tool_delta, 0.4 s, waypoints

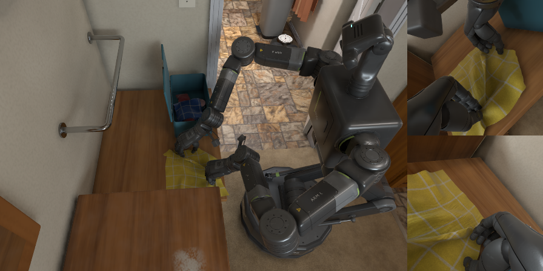R -36 1004 658, -2 100 5, -95 0 -32, 31, tips 15 24 124, 21 70 126, 4 70 125, -13 71 121, -27 73 109. L 80 996 538, 0 100 0, 99 0 -13, 0, tips 15 -44 124, 19 -56 127, 4 -50 126, -13 -47 122, -28 -49 109. Base. Camera 1021, 3 80 60, 100 -3 0

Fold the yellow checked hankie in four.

R500500506t500500500i500500500m500500500r500499500l500500500 L500500500500500500500t503474488i501521492m501509496r500500500l500500500 B500500500
